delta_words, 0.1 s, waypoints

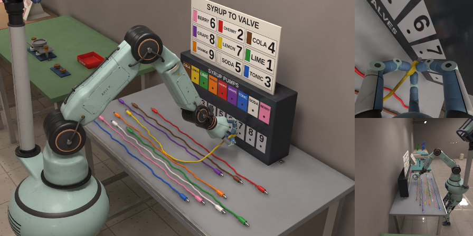R 215 1023 1530, 61 67 42, 77 -38 -52, 13, tips 0 -16 132, 12 6 132, -13 8 133. Base. Camera 1101, 0 52 85, 100 0 0

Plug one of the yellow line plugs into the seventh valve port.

R right 2 away 2 tipaway 0 close 13t500508494i500500501m509490491 B500500500
